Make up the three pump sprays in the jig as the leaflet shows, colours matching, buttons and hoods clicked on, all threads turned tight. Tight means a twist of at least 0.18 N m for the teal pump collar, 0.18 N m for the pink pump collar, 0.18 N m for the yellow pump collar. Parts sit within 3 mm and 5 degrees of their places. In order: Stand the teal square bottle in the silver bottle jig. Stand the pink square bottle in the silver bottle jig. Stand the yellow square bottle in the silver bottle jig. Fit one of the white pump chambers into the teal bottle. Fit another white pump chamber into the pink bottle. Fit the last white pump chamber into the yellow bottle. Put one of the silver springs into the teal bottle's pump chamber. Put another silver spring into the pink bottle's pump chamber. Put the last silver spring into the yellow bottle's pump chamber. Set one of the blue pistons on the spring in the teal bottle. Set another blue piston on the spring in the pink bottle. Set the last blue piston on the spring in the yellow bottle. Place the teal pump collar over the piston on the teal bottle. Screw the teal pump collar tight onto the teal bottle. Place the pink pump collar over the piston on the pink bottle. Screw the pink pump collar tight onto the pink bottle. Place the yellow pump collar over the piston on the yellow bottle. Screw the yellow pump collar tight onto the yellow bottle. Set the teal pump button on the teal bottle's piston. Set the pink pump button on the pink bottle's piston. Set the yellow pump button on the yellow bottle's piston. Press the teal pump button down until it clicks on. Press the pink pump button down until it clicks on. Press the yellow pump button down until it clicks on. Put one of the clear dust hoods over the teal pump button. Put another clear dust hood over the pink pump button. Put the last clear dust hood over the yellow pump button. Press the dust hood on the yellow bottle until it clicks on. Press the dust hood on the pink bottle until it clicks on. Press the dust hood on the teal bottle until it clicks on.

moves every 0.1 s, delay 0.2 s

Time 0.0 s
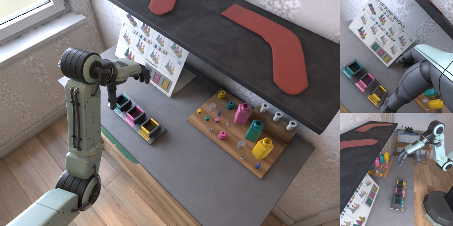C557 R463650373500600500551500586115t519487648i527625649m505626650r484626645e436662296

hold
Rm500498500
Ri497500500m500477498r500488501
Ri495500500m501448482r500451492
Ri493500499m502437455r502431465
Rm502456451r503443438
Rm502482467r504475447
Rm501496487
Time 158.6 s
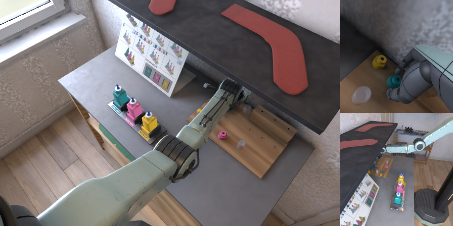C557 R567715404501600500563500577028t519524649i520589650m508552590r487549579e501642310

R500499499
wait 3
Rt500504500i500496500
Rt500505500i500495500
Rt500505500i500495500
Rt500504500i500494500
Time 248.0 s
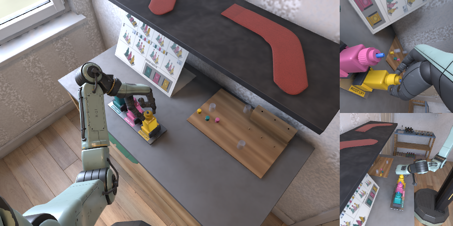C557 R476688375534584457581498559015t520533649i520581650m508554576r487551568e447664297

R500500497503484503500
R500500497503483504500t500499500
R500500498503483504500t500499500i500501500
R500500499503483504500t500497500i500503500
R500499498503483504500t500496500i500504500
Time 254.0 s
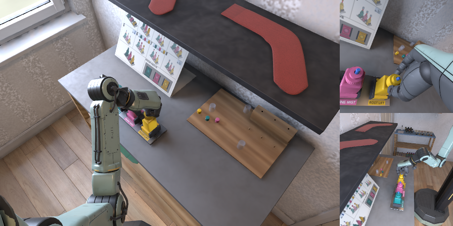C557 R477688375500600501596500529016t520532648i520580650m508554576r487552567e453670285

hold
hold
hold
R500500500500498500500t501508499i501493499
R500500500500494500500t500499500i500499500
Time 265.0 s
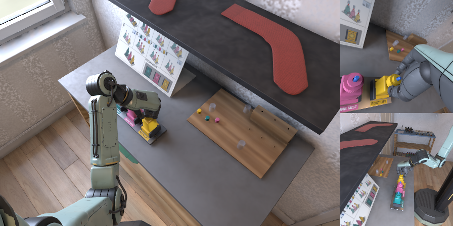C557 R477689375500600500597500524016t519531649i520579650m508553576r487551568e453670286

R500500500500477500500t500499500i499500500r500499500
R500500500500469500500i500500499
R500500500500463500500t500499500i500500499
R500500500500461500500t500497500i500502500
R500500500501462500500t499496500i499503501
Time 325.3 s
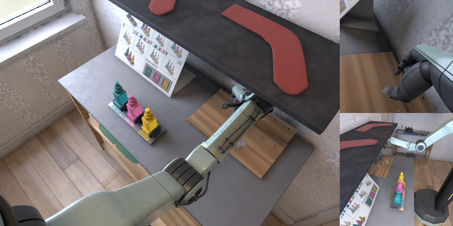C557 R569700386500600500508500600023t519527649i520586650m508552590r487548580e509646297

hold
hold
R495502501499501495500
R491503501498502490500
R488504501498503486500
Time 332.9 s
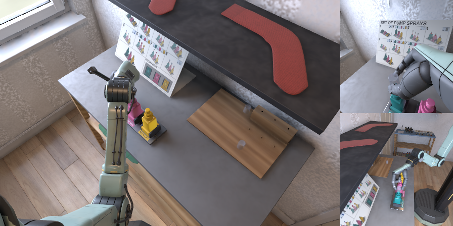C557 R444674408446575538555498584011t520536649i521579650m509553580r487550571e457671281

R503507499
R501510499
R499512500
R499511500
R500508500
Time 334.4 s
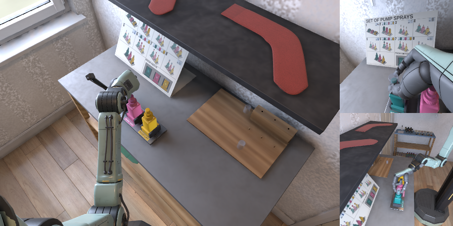C557 R445681407454572551574499567011t520536649i521579650m509553580r487550571e454673274

R497501499500516500500
R497501499500516500500
R497501499500517500500
R497501499500517500500
R497502500499516500500
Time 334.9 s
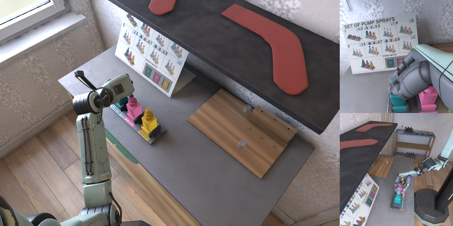C557 R444681407470572562590499544011t520536649i521579650m509553580r487550571e450673275

R498501500499515500500
R498502500499515500500
R498502501500513500500
R498503500500509499500
R499503500499506499500
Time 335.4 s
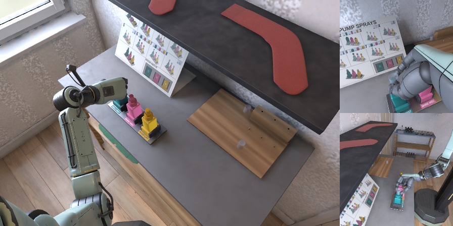C557 R444681407492572569599499512011t520536649i521579650m509553580r487550571e443670283

R499503500499504500500
R500504501
hold
R500504501
hold
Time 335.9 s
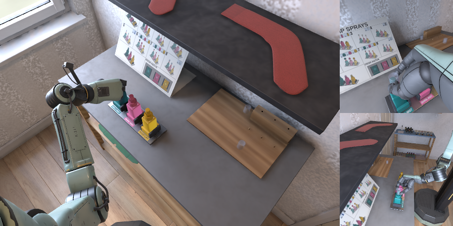C557 R444682406499572569600499503011t521536649i521579650m509553580r487550571e442669285

hold
R500501501
R500499501
R500498501
R500497501
hold
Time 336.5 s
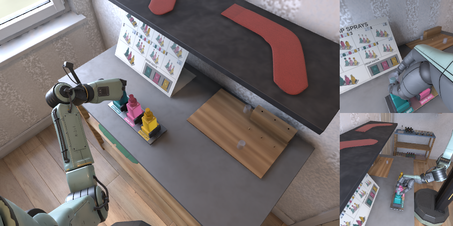C557 R443681406498572569600499504011t520536649i521579650m509553580r487550571e442669285

R501499500
hold
hold
R500500500500497500500
R501500500500493500500
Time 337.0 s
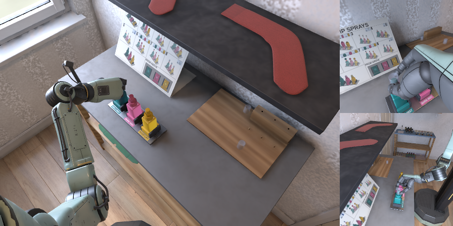C557 R444681407498573569600499504011t520536649i521579650m509553580r487550571e442669286

R502501500500489500500
R502501500500486500500
R503501500500483500500
R503501500500482501500
R503501500501482501500
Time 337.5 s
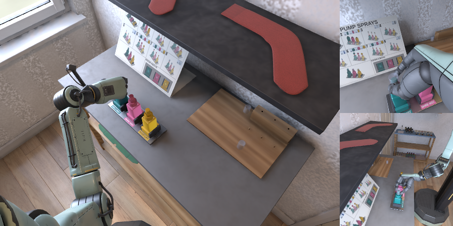C557 R444681407483573566597499526011t520536649i521579650m509553580r487550571e446671280

R503501501501482500500
R503501501500483500500
R503501501500485500500
R502501501501489500500
R501501500501493500500
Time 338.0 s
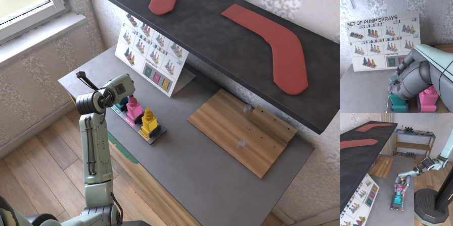C557 R444682407464573558585499553011t520536649i521579650m509553580r487550571e451673275

R501502500
R501502500
hold
hold
hold
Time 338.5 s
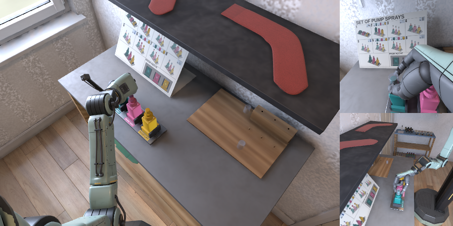C557 R445683407459572555579499561011t520536649i521579650m509553580r487550571e453674274

R500501500t500503499i500497499
Rt500501500i500499500
Rt500499500i500501500
hold
R500499500t500499500i500501500
Rt500499500i500501500
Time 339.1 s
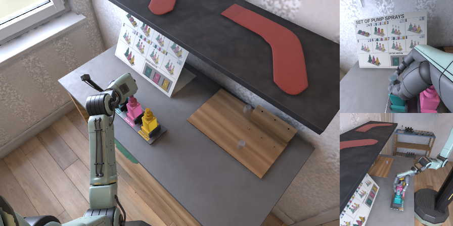C557 R445683407459572555580499561013t520535649i520580650m509553580r487550571e453674274

R500498500t500495500i499505500m500500501
R500496500t500492500i499506500m500499504r500499504
R501487499t500494500i499504500m500499506r500499506
R506477497499499500500m499500506r500499506
R520477491498496498500m499499504r500499504
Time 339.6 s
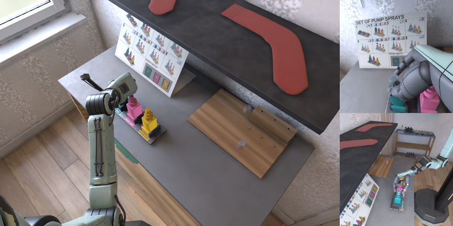C557 R445681407459573555580499561022t520528649i520585650m509553583r487549574e453673274

R535483485498494495500m500500503
R545491481497492493500m500500503
R550498481496489492500m500501502r500500501
R551504481496489491500
R550508481496489491500
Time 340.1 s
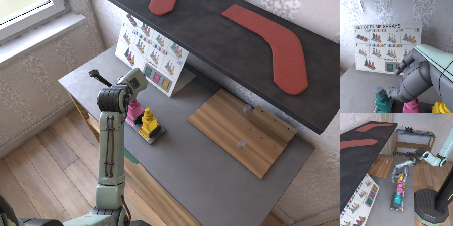C557 R458673401460577549574496567023t520527649i519586650m508552588r487548579e457674274

R549511481496489491500
R549513481496490491500
R549514481495490491500
R549514481495490491500
R548514482496490491500
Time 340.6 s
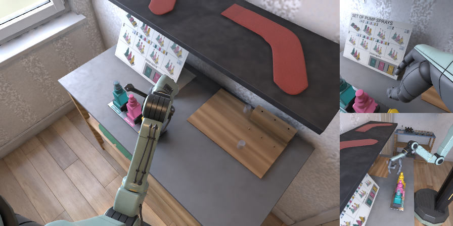C557 R489679388465587534555490583023t520527649i519586650m508552589r487548580e466673272

R548513482496490491500
R548514481496489491500
R548514481496489491500
R548514481496490491500
R548514482496490490500
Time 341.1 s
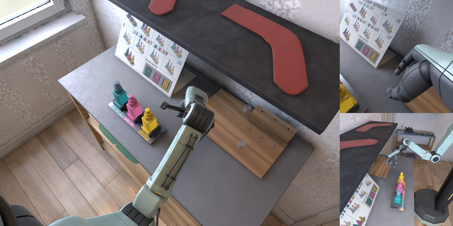C557 R516687377474594521535489593023t520527649i519586650m508552589r487548580e477671274

R548515481495490490500
R548514481495490491500
R548514481496490491500
R548514481496490491500
R548515481496490491500
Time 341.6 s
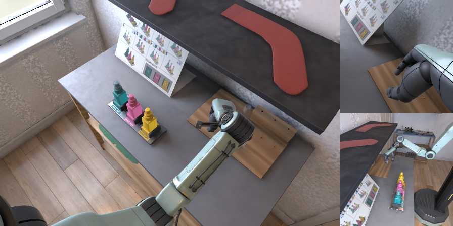C557 R543695366487599509515493599023t520527649i519586650m508552589r487548580e490666277

R546515481496490491500
R539514484497494494500
R531511487
R517506493
R505502498500500499500
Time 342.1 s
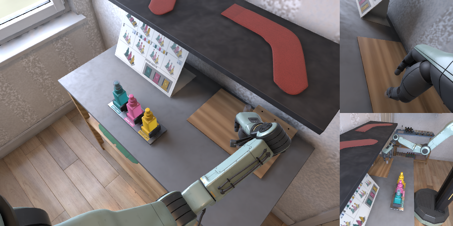C557 R568703356499600502499498600023t520527649i519586650m508552589r487548580e503660278

R499500500
hold
hold
hold
R499510499
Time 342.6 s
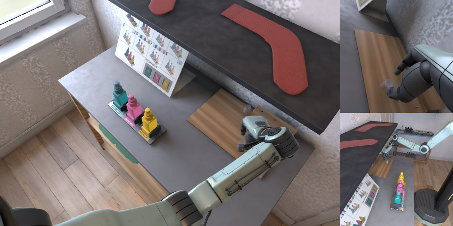C557 R570704355500600502499498600023t520527649i519586650m508552589r487548580e504659278

R497518499
R497519499
R498513500
R499507500
hold
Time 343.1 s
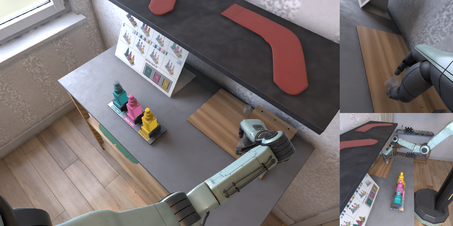C557 R570711355500600502499498600023t520527649i519586650m508552589r487548580e502660278

hold
Rt500502500i501496500
Rt500506500i501493500
R500500499i501493500
Rt499505500i500493500
Rt499505500i500493500
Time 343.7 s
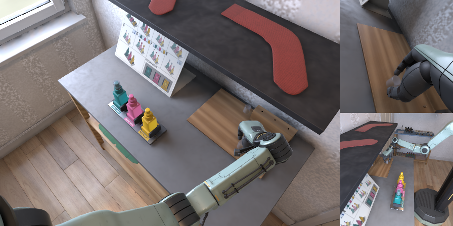C557 R569712355500600502499498600019t520529649i520582650m508552589r487548580e502660277

Rt500505500i501493500
Rt501503499i501496499
Rt501507498i501493497m500500497r500500497
R499498501t501508498i501492497m500499496r500500496
R493488503t501510498i501491498m500500496
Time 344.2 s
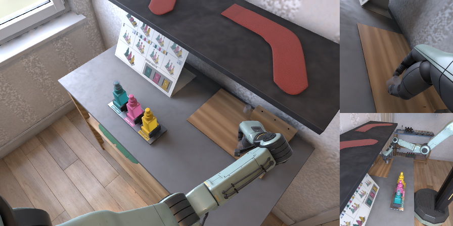C557 R569712354500600502499498600012t519533649i521576651m508553589r487548579e502661277

R484477505m500500496r500500497
R470474510m500500496r500500497
R458476514t501509498m500500496r500500497
R452479516m500500496r500501497
R451481517m500500496r500501497
